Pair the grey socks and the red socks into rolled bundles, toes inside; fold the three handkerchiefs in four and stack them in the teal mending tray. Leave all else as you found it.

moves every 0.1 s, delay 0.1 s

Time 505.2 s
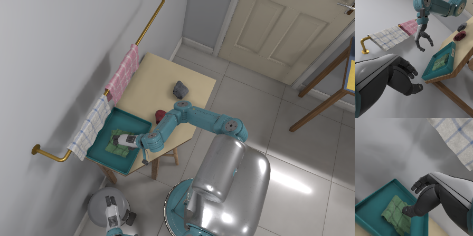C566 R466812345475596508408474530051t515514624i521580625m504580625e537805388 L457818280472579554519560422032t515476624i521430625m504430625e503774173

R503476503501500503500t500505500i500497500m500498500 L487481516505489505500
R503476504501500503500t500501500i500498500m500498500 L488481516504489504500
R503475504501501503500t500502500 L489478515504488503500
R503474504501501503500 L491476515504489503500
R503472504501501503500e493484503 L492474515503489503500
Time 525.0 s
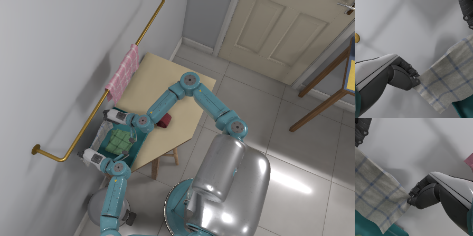C566 R445809376447582522424443532000t515539624i521553626m504551624e542772408 L426807330447582522576557468000t515459624i522446626m504447624e467771238

R507515498e502508501 L507510498
R507515498e502507501 L508510498
R508515497 L508510497
R509514497 L509510497
R510514496 L510511497
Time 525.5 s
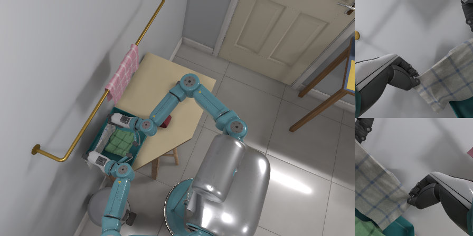C566 R449817375447582522424443532000t515539624i521553626m504551624e543776408 L430813329447582522576557468000t515459624i522446626m504447624e467774238

R511515496 L511512496
R512515496500500499500 L512513496500500499500e501504499
R513515495 L513513496
R514514495 L514513495
R514515495500500499500 L514514495499500499500
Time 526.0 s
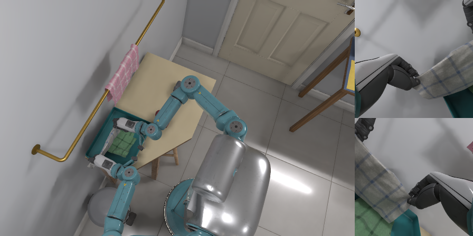C566 R455824372448583522424444532000t515539624i521553626m504551624e545780409 L436819327448582522576557468000t515459624i522446626m504447624e468777237

R513514495 L513513495
R514515495499500498500e502505500 L514514495499500498500
R514515495 L514514494
R514514495 L514514494500500498500
R514514494499500498500 L514513494e501506499
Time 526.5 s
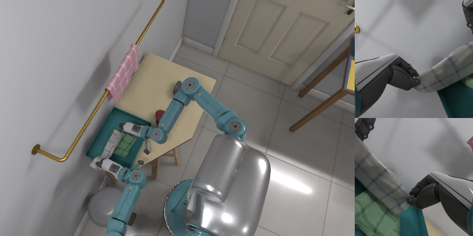C566 R463832370450584521423445532000t515539624i521553626m504551624e547784409 L444826323450584521577555468000t515459624i522446626m504447624e468782236

R513514495 L513512495499500499500
R512513495500500498500 L512512496499500499500
R512512496500500498500 L512511496499500498500
R510510495 L511510496499500498500
R510510496499500499500e501503499 L509510496499500498500
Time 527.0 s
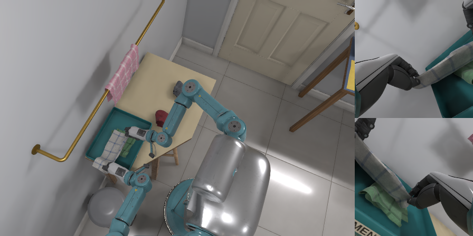C566 R469839367452585520421448533000t515539624i521553626m504551624e549788409 L450832321452585520579552467000t515459624i522446626m504447624e469785236

R509509496499500498500 L509510496
R508508497499500498500 L509508496500500499500
R508508497 L508507497499500498500
R507507498499500499500 L506507498
R506506498499500498500 L506506498499500498500
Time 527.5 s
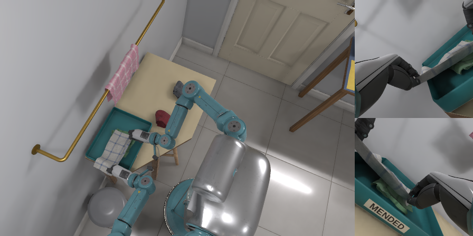C566 R474843365454587519420450534000t515539624i521553626m504551624e549790408 L455837319454587519580549466000t515459624i522446626m504447624e470788235

R506505498 L506505498
R505504497500500498500 L505504498500500499500e500500501
R505504498 L505504498500500499500
R503503499 L503502499
hold
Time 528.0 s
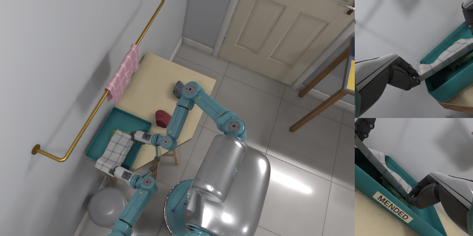C566 R477846364457588518419453534000t515539624i521553626m504551624e550792408 L458840318456588519581548466000t515459624i522446626m504447624e470789235

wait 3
Rt501507498i500494498m500499500 L500501499500500499500t501493498i499507498m501500500
R501500500499500499500t501500499i500501499m500505500 L501501499499500499500t500501500i499500499m500495501
R501500499t500493500i500509500m500511501 L501500499499500499500t500509501i499492500m500490501
R501499499499500498500t500490501i500513501m500513501 L501499500500500499500t500512501i500488501m500489501
R502498499i500511500 L501498500500500498500i500490500
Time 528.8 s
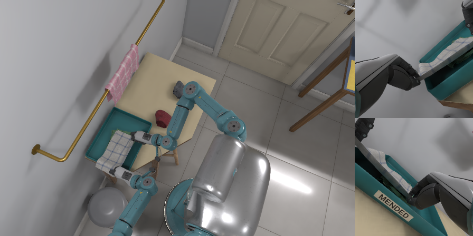C566 R477846363457589518418454534002t515538623i521554625m504555625e550792408 L458840317457589518582546466002t515461624i521445625m504443625e470789235

R502496500500500498500i500505500 L502497499499500498500
R502495500499500498500t500497500 L502496499499500498500i500499499m500499500
R503494499499500498500 L503495499499500498500
R504491498 L504493499499500498500
R505488498500500498500e498492502 L505490498
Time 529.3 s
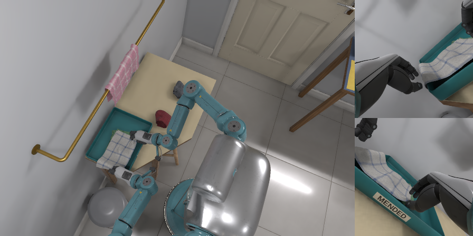C566 R478844363461590516417457535021t515529624i521565626m504564626e551790409 L459838317461590517583543465020t515471625i521435625m504435626e470788235

R505486498t500501500e498490503 L505488498500500499500
R504485499e499491503 L505486498500500499500
R504483499499500499500e500491502 L504484498499500499500
R503480499 L503483499
R503478499 L503482499
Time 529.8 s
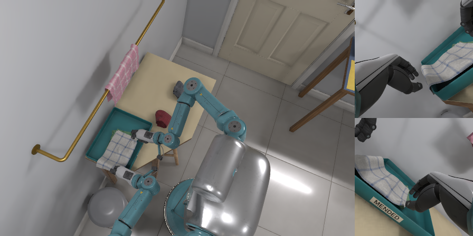C566 R481837362462591516416459535020t515529624i521565626m504564626e550786411 L462832316462591516584541465020t515471625i521435625m504436625e469785234

R503479499 L503482499e497489500
R502486499 L501488499e498491500
L500496500
hold
hold
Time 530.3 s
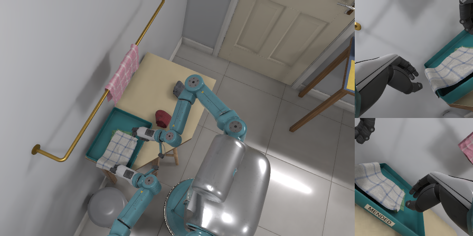C566 R482829362463592515416460535020t515530624i521565626m504564626e550782412 L463825315462591516584541465020t515471625i521435625m504436625e468781234

hold
hold
hold
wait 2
B502501496
B509505483
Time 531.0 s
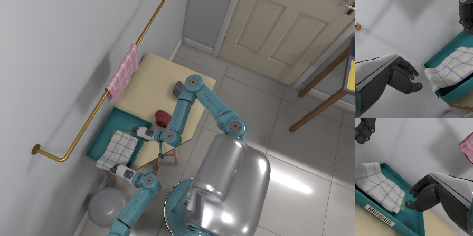C566 R482829362463592515416460535020t515530624i521565626m504564626e550782412 L463825316462591516584541465020t515471625i521435625m504436625e468781234

B519510465
B528513451
B532514444
B530514446
B524512456
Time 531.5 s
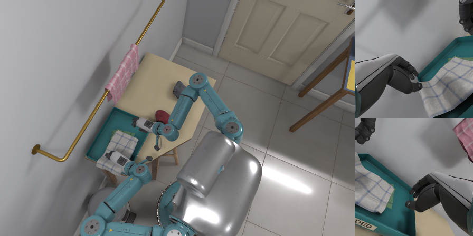C566 R481829377466592521422460548020t515530624i521565626m504564626e556782415 L455825334465591521578541452020t515471625i521435625m504436625e450781250

L501499499 B514507473
hold
hold
hold
hold
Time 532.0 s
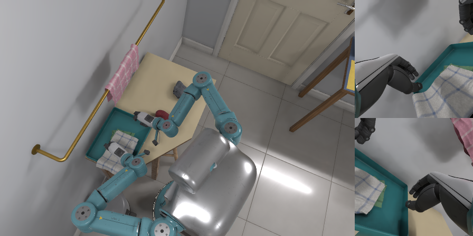C566 R482828383467591523426460553020t515530624i521565626m504564626e560782416 L453825342467591524574541447020t515471625i521435625m504436625e440781262

hold
hold
R498498496500496498500t500498500i500501500m500502500 L496499497501505499500t500501500i500499500m500499500
R495496492499491496500t500493500i500507500m500507500 L492499493502510498500t500506500i500494500m500493500
R493494490499489495500t500487500i500512500m500513500 L489498491503511498500t500511500i500489500m500489500
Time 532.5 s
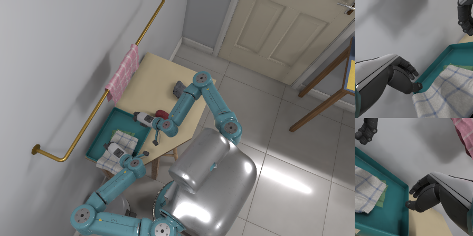C566 R481828382468592522423461550022t515529624i521565626m504565626e560782416 L452825342469591526572540444021t515471625i521435625m504435625e440781260

R494494490499489494500t500483500i500516500m500515500 L490498491503511498500i500491500
R494494491499489494500t500482500i500517500m500516500 L491497492503511498500
R494495491499489494500t500486500i500514500m500514500 L491497492503511499500
R493495490499489495500i500508500 L490498492503510500500
R493495490499489495500 L490499492503510500500
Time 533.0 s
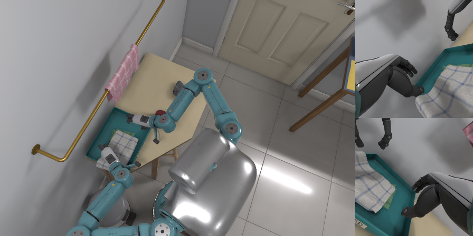C566 R478826376474596514411471534066t515507625i521588626m504587626e560777417 L447824338477591536561542432042t515482625i521425625m504424626e439777241

R494495490500489494500e494485499 L490499492503510500500
R494494489500489494500 L490499491503510500500
R494495487501489493500 L491499491503510500500
R493496486501488493500 L491500491502510500500
R492497484502487493500 L491502491502510500500
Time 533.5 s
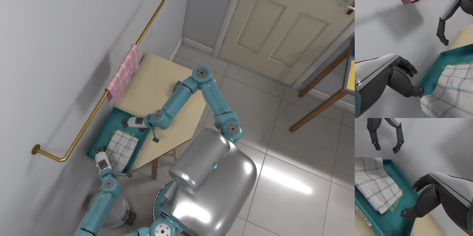C566 R475823370483598510403481515070t515504624i521589626m504590626e556770417 L442823334484589544547546425042t515482625i521425625m504424626e441775226

R492498483503487493500 L492503491502511500500
R492499480504486492500 L492504490503511501500
R492500477504485492500 L492505490503512501500
R492500476505485492500 L493506489502512500500
R492500477505486492500e476486484 L493506489502513501500
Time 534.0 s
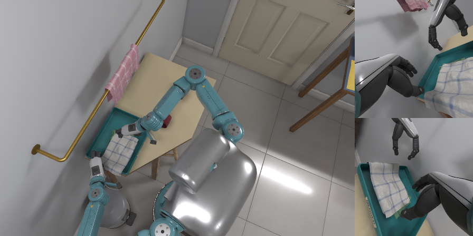C566 R471822360494599513401495489070t515504624i521589626m504590626e547765413 L438825329493587550531549419042t515482625i521425625m504424626e445774217

R493500477506486493500 L493506489502513501500
R493500476507486493500 L493507490502513501500
R493500476507486493500 L493506490504512501500
R492500476507486494500 L493507489505512501500
R493501476507487495500 L494508489506511500500
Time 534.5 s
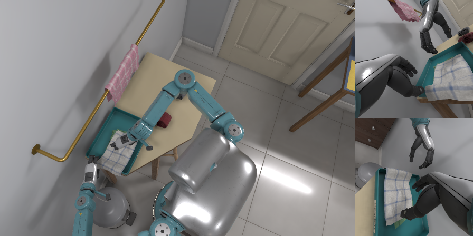C566 R467822348503597524407511464070t515504624i521589626m504590626e534759403 L435828324503584555511554417042t515482625i521425625m504424626e447774213

R494502477507487495500 L494509490508510499500
R494504478508488495500 L495510491510508498500
R494505479508489496500 L496511492512507497500e505524501
R494505479508490497500e483496475 L496512493513506497500
R495506480507490497500e484496474 L496513493514505498500
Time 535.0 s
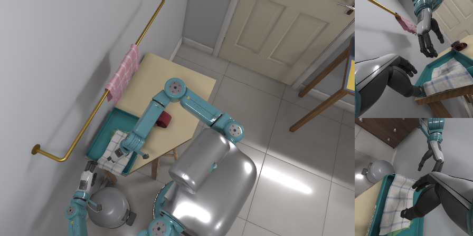C566 R464824337504592538419526448070t515504624i521589626m504590626e523757391 L432833319515573567500567426042t515482625i521425625m504424626e449783212

R495507480507490497500e485500474 L497512494514504498500
R496507480508491497500e487508477 L498513493514504498500
R496507480508491498500e487514477 L498514494514504499500
R495507480508491498500e489517478 L497514494513505500500
R495507480508491499500e490517477 L497513495512505501500
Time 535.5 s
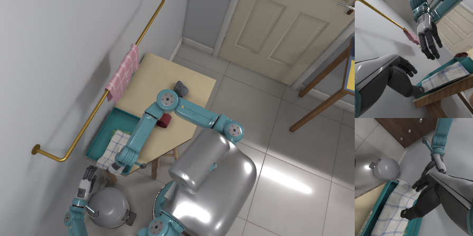C566 R461827327502586551430538439070t515504624i521589626m504590626e515759378 L431839316523553581497584446042t515482625i521425625m504424626e451795216

R496507480508491499500e491517476 L498512495511506503500
R496507480508491499500e492517475 L498513495509507504500
R496507481507492500500e494516477 L498512495507507505500
R498504488505495500500e497510485 L499507497504505503500
R500501495
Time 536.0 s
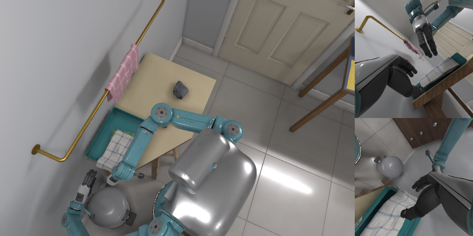C566 R458831317495578562441548435070t515504624i521589626m504590626e510768365 L430845314530540586487591462042t515482625i521425625m504424626e451805228

R500500500 L500500500
hold
hold
R502498513496499498500e505509519
R504496526492498497500e510513535
R504496533491498496500e514510540
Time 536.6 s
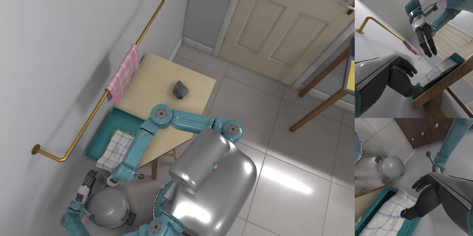C566 R458830318495578562442548434070t515504624i521589626m504590626e510770366 L430845313531540586487592462042t515482625i521425625m504424626e451805230

R504496532491497495500
R504497531491498495500
R504499532491498495500
R503503533491499496500
R503506533491499496500
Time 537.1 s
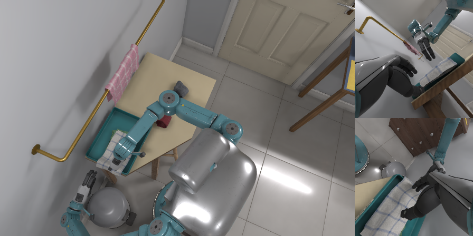C566 R461829335499588547449540424070t515504624i521589626m504590626e519774385 L430845313531540586487592462042t515482625i521425625m504424626e451805230

R503508533491499495500
R502510532491499495500
R502511530492499496500
R502512527493499497500
R501514521494500497500
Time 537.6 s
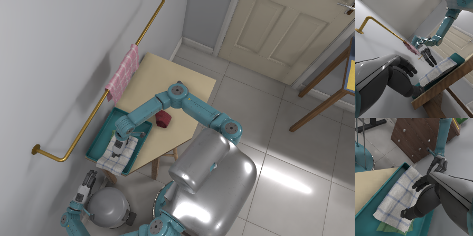C566 R463834351505595532453530417070t515504624i521589626m504590626e529780397 L430845313531540586487592462042t515482625i521425625m504424626e451805230

R501515515495500497500
R501516510497500497500
R500517508497500497500
R500518506497500498500
R500516505498500498500
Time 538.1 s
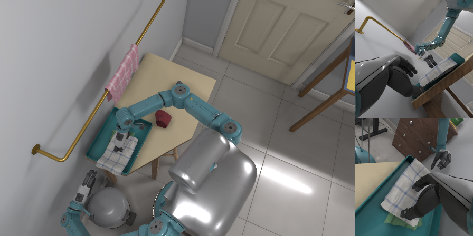C566 R464842359510597524454526415070t515504624i521589626m504590626e532786399 L430845313531540586487592462042t515482625i521425625m504424626e451805230

R501510504499500499500
R501504502
R501501503e501497503
R502500505
R502499507
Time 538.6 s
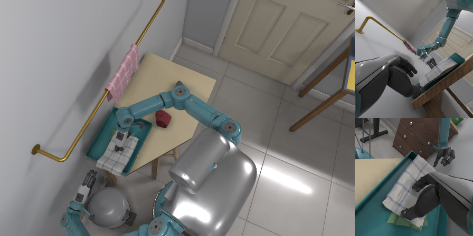C566 R465846360511597522455524414070t515504624i521589626m504590626e533788399 L430845313531540586487592462042t515482625i521425625m504424626e451805230

R503500507
R503500506
R502500505
hold
hold
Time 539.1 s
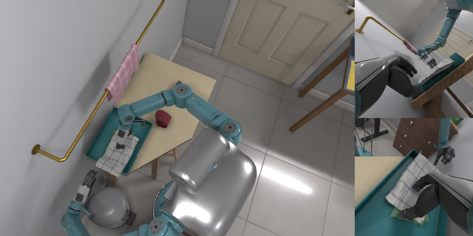C566 R466846364511597522455524414070t515504624i521589626m504590626e535787401 L430845313531540586487592462042t515482625i521425625m504424626e451805230

hold
hold
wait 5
R500492497501500500500t500505500i500497500m500495500
R499484493502500500500
R498481489503500500500i500496500
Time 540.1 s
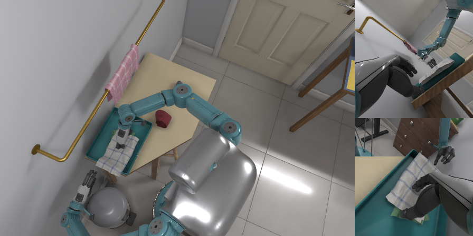C566 R466845364511597522455525414069t515505624i521589626m504589626e535787401 L430845313531540586487592462042t515482625i521425625m504424626e451806230

R498482487503500500500i500500499m500499500
R498484482504500500500t500506500i500497500m500498500
R497486478506500501500t500501500i500500499m500499500
R497488473506500501500i500499500
R496489472506500501500
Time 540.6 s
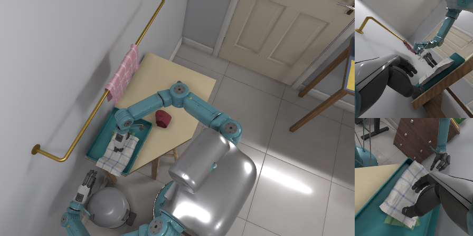C566 R465836356511595529455531416058t515512625i521585625m504584626e530782398 L430845313531540586487592462042t515482625i521425625m504424626e451806230

R496489471507499501500
R496489470507499502500t500499500e483486480
R497491470507500502500e483486479
R497493470507500501500
R496497471507500501500 L500500502
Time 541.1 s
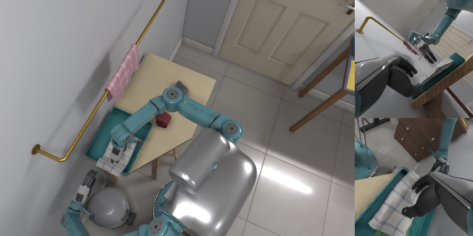C566 R462830341508591541454540420060t515510624i521585625m504584626e521775388 L430845313531540586487592462042t515482625i521425625m504424626e451805230

R496500471507500501500 L501500504
R496503471507500501500 L502500506
R496505471508499501500 L502501507
R497507473507499501500 L502501508
R497510476506500501500 L502501508
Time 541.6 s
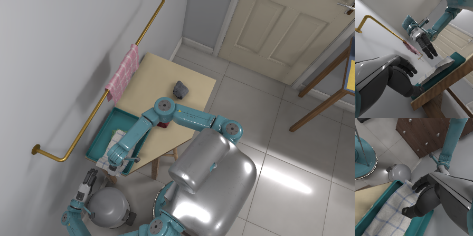C566 R460830326507585553454550426060t515510624i521585625m504584626e512773373 L430845316531540586487592462042t515482625i521425625m504424626e451806231

R498515483505500501500e496513477 L502500508
R499519488503500500500e499518483 L502500508
R500521493502500500500e501520489 L502500508
R501521497e502520493 L502501509
R501518499e503517497 L502501508
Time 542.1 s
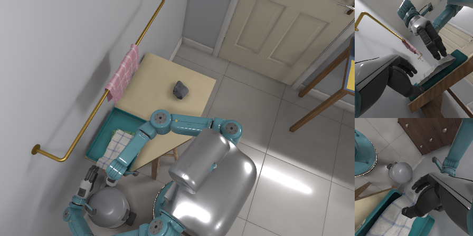C566 R459838318507580559454555431060t515510624i521585625m504584626e510779361 L431845320531540586487592462042t515482625i521425625m504424626e451807233

R501515501500500500500 L502500507
R501513502 L502500505
R501511503e503510502 L501500505
R501506502
R501502501
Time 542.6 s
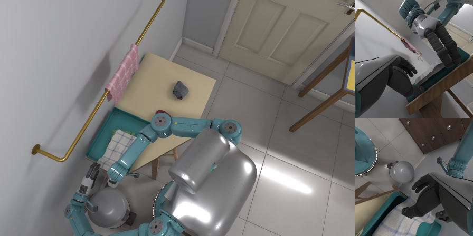C566 R459846318507580560454556431060t515510624i521585625m504584626e511786360 L433845323531540586487592462042t515482625i521425625m504424626e451807235

hold
hold
R501501502 L501500502
R501502504 L502500504
R502502506 L503499507
R503501508 L503499508
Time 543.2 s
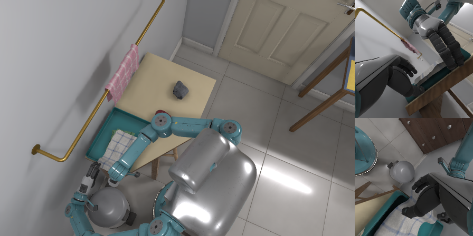C566 R460847319507580560454556431060t515510624i521585625m504584626e512787362 L433845324531540586487591462042t515482625i521425625m504424626e451807235

R504500509 L504499509
R504500509 L504500509
R503498507 L503500509
R502496506 L503499508
R501495505 L502499506
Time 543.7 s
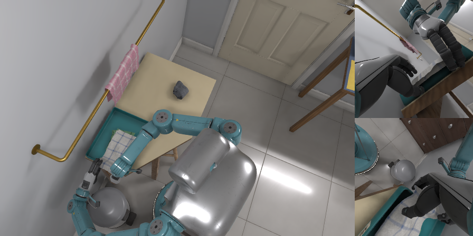C566 R461847323507580560454556431060t515510624i521585625m504584626e513787366 L435845329531540586487592462042t515482625i521425625m504424626e451808237

R501496503 L502499504
R501497502
hold
hold
hold
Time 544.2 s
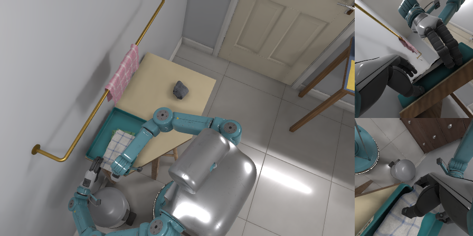C566 R462845325507580560454556431060t515510624i521585625m504585626e513786368 L436845331531540586487592462042t515482625i521425625m504424626e451808238

R499499499t500505500i500495500 L500498499t500492500i500505500m500505500
R498497497 L500497499
R498496497i500495500 L500496498i500505500m500506500
R498496498t500504500i500495500 L500497498t500494500i500505500m500506500
R499497498t500504500i500495500 L499497499t500495500i500505500m500506500
R499497497t500504500i500495500 L499498499t500495500i500505500m500506500
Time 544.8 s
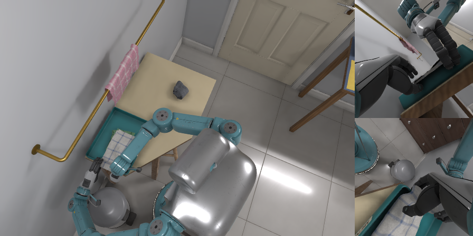C566 R461844324507580560454556431052t515515624i521579625m504584626e513786367 L436843330531540586487592462028t515474625i521431625m504431626e451807236

R498497497t500504500i500495500 L499498499t500495500i500505500m500506500
R498498498t500504500i500495500 L500498498t500494500i500505500m500506500
R499498498t500504500i500495500 L499498498t500495500i500505500m500506500
R499497498t500504500i500496500 Lt500494500i500505500m500506500
R499497498t500504500i500496500 L500499499t500494500i500505500m500506500
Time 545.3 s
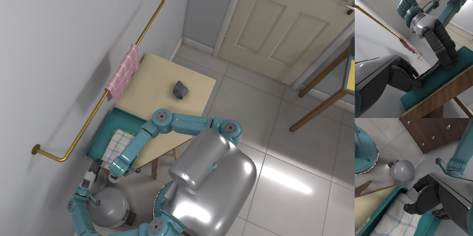C566 R461843323507580560454556431042t515520625i521571625m504584626e512785366 L435842329531540586487591462011t516466625i521439625m504440626e450807235

R498498497t500504500i500496500 L500499498t500494500i500505500m500506500
R498498497t500504500i500496500 Lt500494500i500506500m500506500
R499498497t500504500i500496500 Lt500493500i500506500m500506500
R499499498t499504500i500495500 Li500506499m500506499
R498499498t499504500i500495500 Lt500493499i500507499
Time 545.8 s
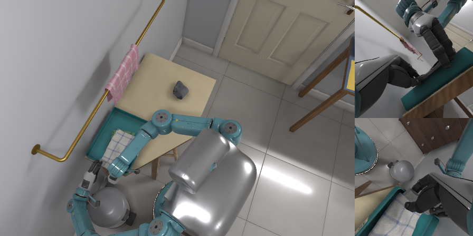C566 R460841321507580560454556431034t516526625i521565625m504584626e512784364 L435842329531540586487592462000t516460626i522446626m504448626e450806234

R498499498t500504500i500495500 Lt500491497i499504498m500503498
R499499498t500504500i500495500 Lt500487496i499506498m500504498
R499499497t500504500i500495500 Lt500483495i498509497m500505497
R498499497t500504500i500495500 Lt501482494i499510496
Rt500504500i500495500
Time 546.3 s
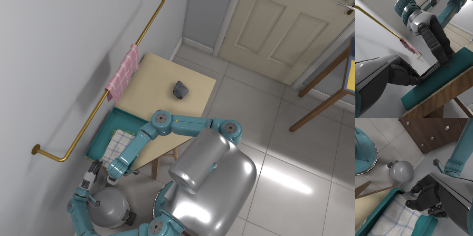C566 R459841320507580560454556431024t515532625i521558625m504584626e511784363 L435842329531540586487592462000t515459626i521446626m504450626e450806234

Rt500504500i500495500
Rt500504500i500494500
Rt500504500i500494499
Rt500504500i500495499
Rt500505500
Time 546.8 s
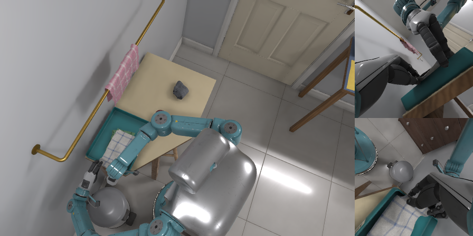C566 R459841320507580560454556431016t515537625i521551626m504584626e511784362 L435842329531540586487592462000t516458626i522446626m503450626e450806235

Rt500506500
Rt500509499
Rt500507499i500497499
Rt501508497i499494498m500497499
Rt502512495i499491496m500496499
